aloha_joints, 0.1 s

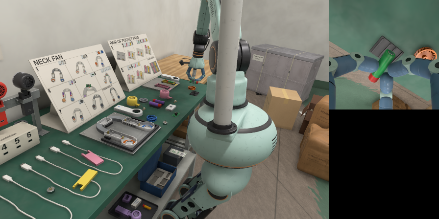R joints 56 34 113 12 29 11, 235 -383 876, 0 -1 -100, 22 -97 1, 12, tips 0 -17 132, 9 9 129, -9 9 130. Torso joints 289. Base. Camera -217 847 1315, 41 -80 -44, -87 -49 8
[0.982, 0.587, 1.977, 0.206, 0.513, 0.188, 0.08, 0.000, -0.017, 0.132, 0.009, 0.009, 0.129, -0.009, 0.009, 0.130, 0.289, 0.000, 0.000, 0.000]

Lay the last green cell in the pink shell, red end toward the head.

[0.932, 0.589, 1.944, 0.184, 0.544, -0.142, 0.00, 0.000, -0.011, 0.129, 0.008, 0.005, 0.127, -0.007, 0.005, 0.128, 0.289, 0.000, 0.000, 0.000]
